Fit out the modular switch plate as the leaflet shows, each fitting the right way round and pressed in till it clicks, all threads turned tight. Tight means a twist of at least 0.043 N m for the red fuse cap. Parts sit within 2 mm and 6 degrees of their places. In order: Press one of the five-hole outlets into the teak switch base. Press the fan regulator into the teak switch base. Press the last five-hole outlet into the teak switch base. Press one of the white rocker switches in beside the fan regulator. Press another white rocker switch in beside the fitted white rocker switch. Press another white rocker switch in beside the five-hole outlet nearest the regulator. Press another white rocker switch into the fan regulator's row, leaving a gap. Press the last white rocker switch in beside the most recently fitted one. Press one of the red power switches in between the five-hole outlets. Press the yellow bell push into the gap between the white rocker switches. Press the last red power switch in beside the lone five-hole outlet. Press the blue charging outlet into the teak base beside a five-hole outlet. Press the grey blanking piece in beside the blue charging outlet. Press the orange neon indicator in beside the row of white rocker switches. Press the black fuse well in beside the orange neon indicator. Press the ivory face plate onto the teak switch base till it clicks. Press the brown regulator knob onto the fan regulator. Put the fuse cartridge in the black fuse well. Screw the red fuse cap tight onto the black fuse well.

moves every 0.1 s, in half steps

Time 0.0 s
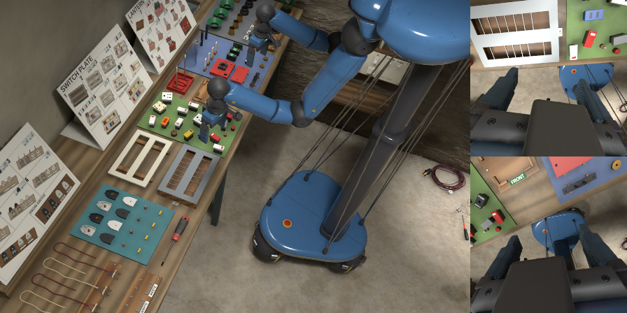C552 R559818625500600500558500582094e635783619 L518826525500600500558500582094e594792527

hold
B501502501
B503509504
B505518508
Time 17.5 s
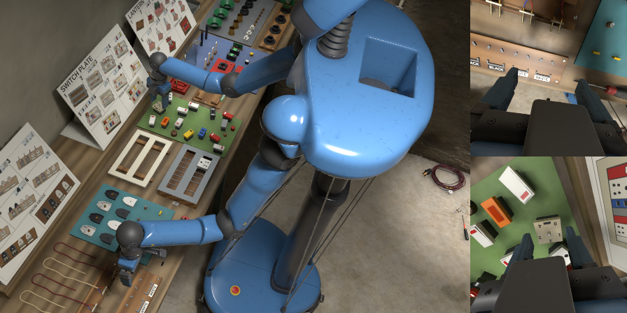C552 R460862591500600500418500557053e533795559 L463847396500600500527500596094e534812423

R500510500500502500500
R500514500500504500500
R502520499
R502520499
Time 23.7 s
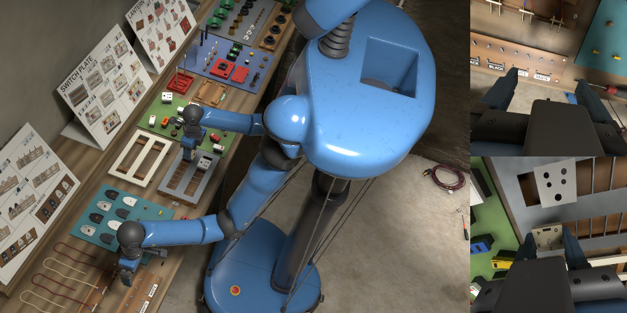C552 R498865528499600500466500406043e577815535 L464847396500600500527500596094e534812423

hold
hold
hold
hold
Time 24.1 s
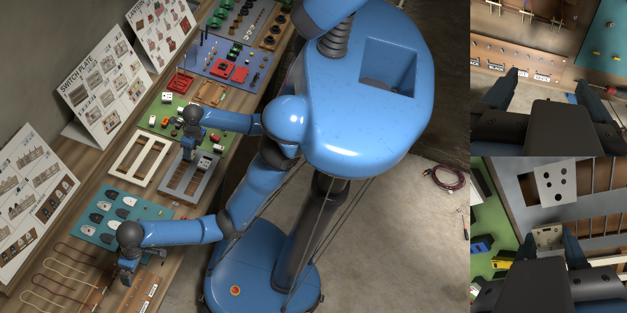C552 R498865528500600500466500406043e577815535 L463847396500600500527500596094e534812423

hold
R500500500500500500510
hold
hold
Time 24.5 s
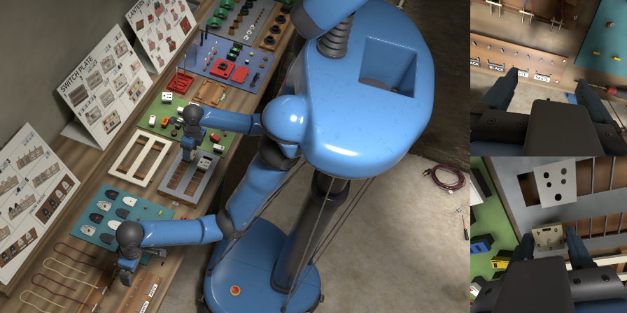C552 R498865528499600500466500406053e577815535 L463847396500600500527500596094e534812423

hold
R500490500
R500470500
R496462512500510500500
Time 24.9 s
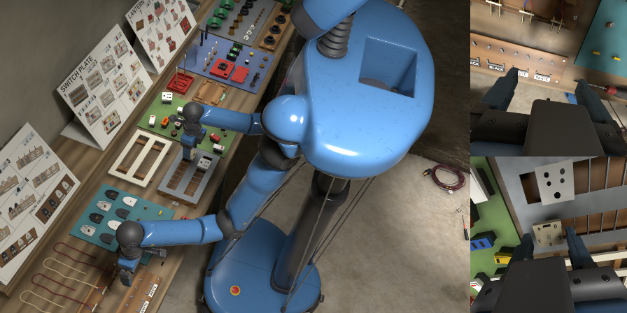C552 R498861529499600500465500406053e577815535 L463847396500600500527500596094e534812423

R487470535500534500500
R475484561500562500500
R467494588500588500500
R462500603500602500500
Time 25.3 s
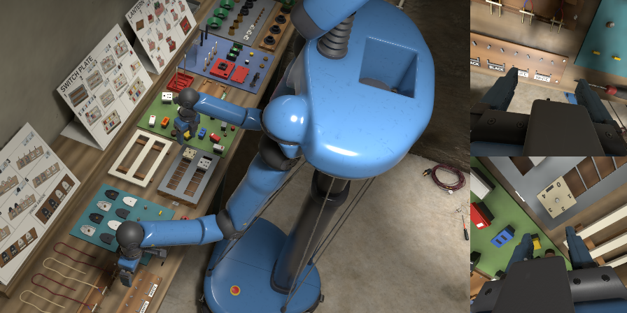C552 R492858544499600500422499437053e571814537 L463847396500600500527500596094e534812423

R460500607502606499500
R458500608502608499500
R459500605500608500500
R459498605500608500500
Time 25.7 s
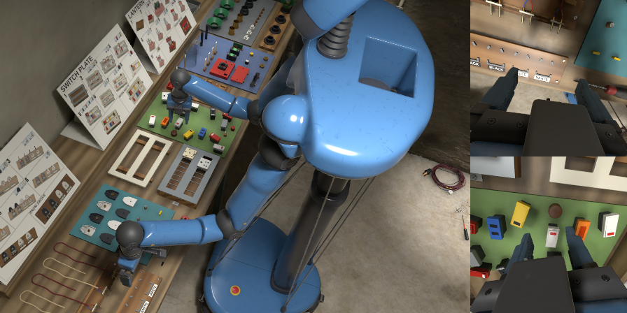C552 R483858568500600499401500515053e560811543 L463847396500600500527500596094e534812423

R460498607502608499500
R458500608503608501500
R458500608503608501500
R460500604503604501500
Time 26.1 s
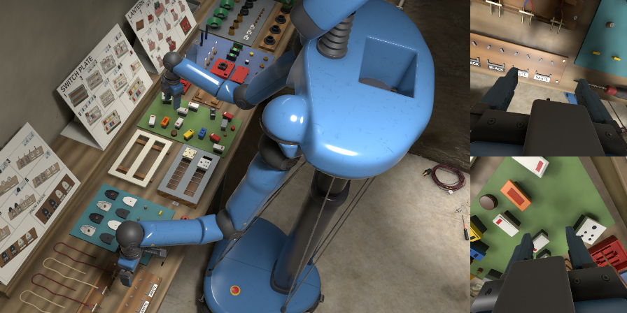C552 R473858592500600500444500583053e546804555 L463847396500600500527500596094e534812423

R462504596501596502500
R467512578500580500500
R480520551500552500500
R490520525503528501500
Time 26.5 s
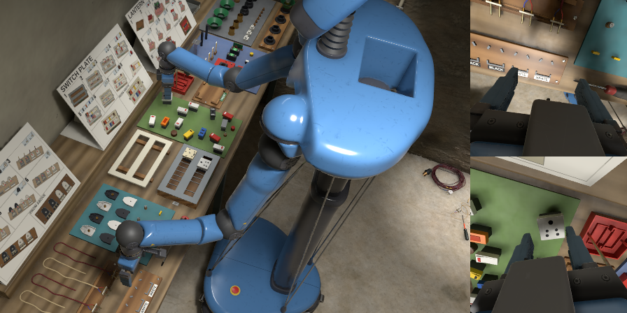C552 R468862606501600499492501600053e536794566 L463847396500600500527500596094e534812423

R495512508
hold
hold
hold
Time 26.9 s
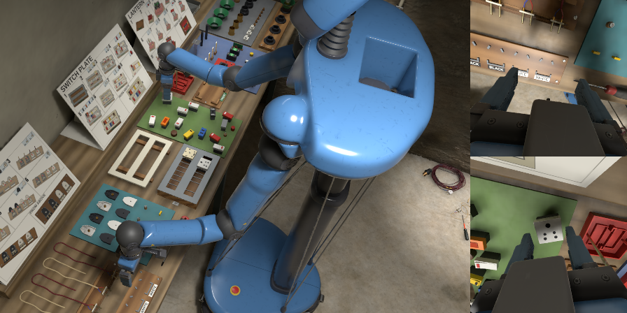C552 R467862607501600500494500600053e535793566 L463847396500600500527500596094e534812423

R500506500
R498512501
R498518501
R498522501
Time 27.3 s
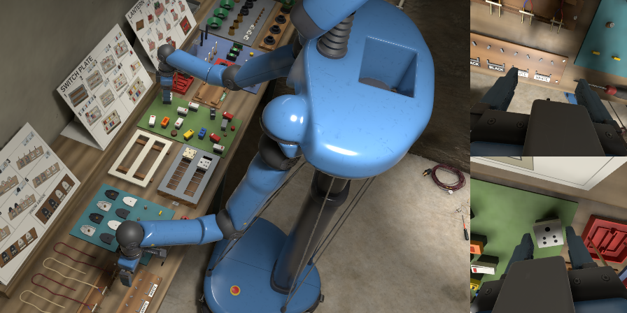C552 R467866607501600500494500600053e535792567 L463847396500600500527500596094e534812423

R500518500
R500508500
R500502500
hold
hold
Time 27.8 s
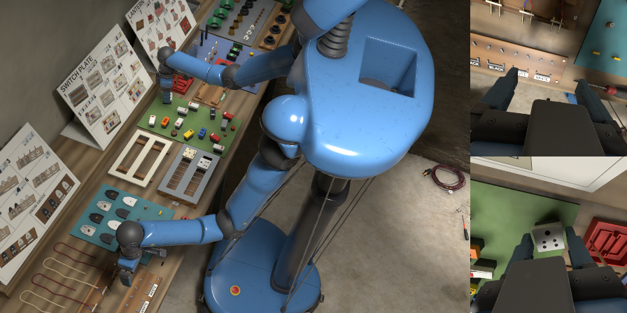C552 R467867607501600500494500600053e534792567 L463847396500600500527500596094e534812423

R500500500498500501481
hold
R500498500
hold
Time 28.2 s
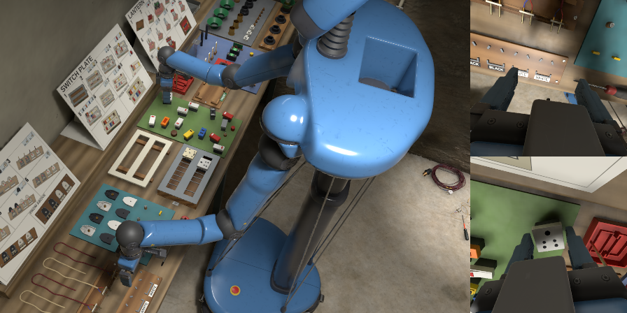C552 R467867607500600500494500600051e534792567 L463847396500600500527500596094e534812423

hold
hold
hold
hold
R502488499
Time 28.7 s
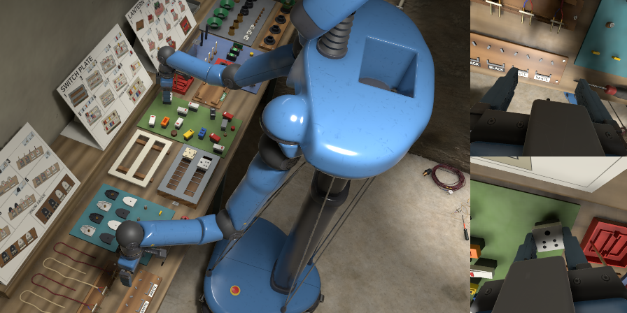C552 R467867607500600500494500600043e534792567 L463847396500600500527500596094e534812423

R502468499
R503446486500502500500
R511426462500504500500
R521434434502506499500
